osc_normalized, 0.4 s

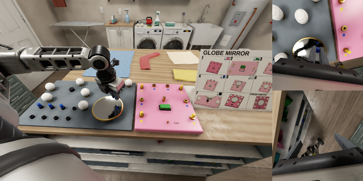R 273 -402 1016, 15 -9 -98, -50 -87 0, 110. L 366 284 1000, 17 0 -99, -3 -100 0, 12. Base. Head 28 43. Camera 113 39 1351, 65 34 -68, 47 -88 0

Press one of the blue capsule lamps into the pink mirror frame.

[0.000, 0.000, 0.000, 0.000, 0.000, 0.000, -1.00, 0.339, -0.500, 0.001, -0.001, 0.002, -0.344, 1.00, 0.000, 0.000, 0.000, 0.000, 0.000]
